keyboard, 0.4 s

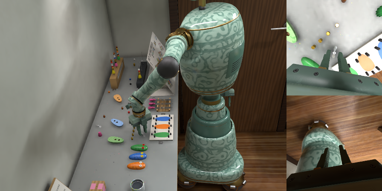R 483 1396 1806, -2 93 -38, 100 -1 -7, 30. L -123 1040 1178, 1 100 -1, 87 -1 50, 23. Base. Camera 1866, -6 56 82, 99 11 0

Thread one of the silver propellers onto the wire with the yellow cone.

L> f11
